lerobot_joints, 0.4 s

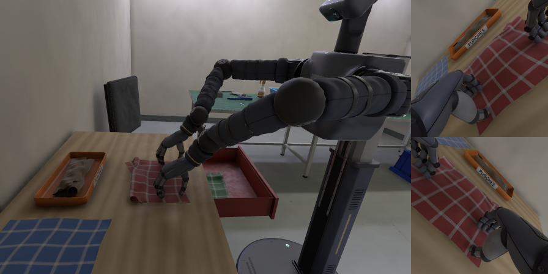R joints 86 32 -119 93 39 -45 83, 595 -121 815, 1 0 -100, 99 16 1, 42, tips 15 19 124, 21 76 125, 4 76 125, -12 77 122, -27 79 110. L joints 90 22 -125 90 42 -46 92, 599 78 816, 1 0 -100, -99 13 -1, 42, tips 16 -19 125, 21 -77 125, 5 -77 125, -13 -77 122, -27 -79 109. Torso joints 699. Base. Camera 650 769 1279, -19 -91 -36, -98 17 9
{"right_j1.pos": 85.9, "right_j2.pos": 31.7, "right_j3.pos": -118.9, "right_j4.pos": 93.2, "right_j5.pos": 39.2, "right_j6.pos": -44.9, "right_j7.pos": 83.3, "right_grip.pos": 44, "right_thumb_x.pos": 14.7, "right_thumb_y.pos": 19.4, "right_thumb_z.pos": 124.2, "right_index_x.pos": 20.7, "right_index_y.pos": 76.4, "right_index_z.pos": 125.2, "right_middle_x.pos": 3.9, "right_middle_y.pos": 76.4, "right_middle_z.pos": 125.4, "right_ring_x.pos": -12.3, "right_ring_y.pos": 76.8, "right_ring_z.pos": 121.6, "right_little_x.pos": -27.0, "right_little_y.pos": 78.7, "right_little_z.pos": 109.6, "left_j1.pos": 89.9, "left_j2.pos": 22.2, "left_j3.pos": -124.9, "left_j4.pos": 90.1, "left_j5.pos": 42.0, "left_j6.pos": -45.7, "left_j7.pos": 92.4, "left_grip.pos": 44, "left_thumb_x.pos": 15.7, "left_thumb_y.pos": -19.3, "left_thumb_z.pos": 124.7, "left_index_x.pos": 20.8, "left_index_y.pos": -76.6, "left_index_z.pos": 125.3, "left_middle_x.pos": 4.6, "left_middle_y.pos": -76.9, "left_middle_z.pos": 125.4, "left_ring_x.pos": -12.7, "left_ring_y.pos": -76.7, "left_ring_z.pos": 121.7, "left_little_x.pos": -27.1, "left_little_y.pos": -78.9, "left_little_z.pos": 109.2, "t1.pos": 698.8, "forward.pos": 0.0, "left.pos": 0.0, "turn_left.pos": 0.0}

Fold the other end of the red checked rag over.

{"right_j1.pos": 85.4, "right_j2.pos": 34.7, "right_j3.pos": -118.3, "right_j4.pos": 100.6, "right_j5.pos": 35.2, "right_j6.pos": -49.2, "right_j7.pos": 86.8, "right_grip.pos": 48, "right_thumb_x.pos": 15.0, "right_thumb_y.pos": 15.4, "right_thumb_z.pos": 124.9, "right_index_x.pos": 21.3, "right_index_y.pos": 76.9, "right_index_z.pos": 125.1, "right_middle_x.pos": 4.0, "right_middle_y.pos": 76.1, "right_middle_z.pos": 125.3, "right_ring_x.pos": -12.4, "right_ring_y.pos": 76.4, "right_ring_z.pos": 121.5, "right_little_x.pos": -27.0, "right_little_y.pos": 78.7, "right_little_z.pos": 109.7, "left_j1.pos": 90.6, "left_j2.pos": 24.0, "left_j3.pos": -125.5, "left_j4.pos": 97.0, "left_j5.pos": 38.3, "left_j6.pos": -49.4, "left_j7.pos": 97.1, "left_grip.pos": 48, "left_thumb_x.pos": 16.4, "left_thumb_y.pos": -16.3, "left_thumb_z.pos": 124.4, "left_index_x.pos": 21.0, "left_index_y.pos": -76.5, "left_index_z.pos": 125.9, "left_middle_x.pos": 3.6, "left_middle_y.pos": -76.9, "left_middle_z.pos": 125.4, "left_ring_x.pos": -12.2, "left_ring_y.pos": -77.3, "left_ring_z.pos": 121.8, "left_little_x.pos": -27.0, "left_little_y.pos": -79.1, "left_little_z.pos": 109.2, "t1.pos": 694.9, "forward.pos": 0.1, "left.pos": 0.0, "turn_left.pos": 0.0}
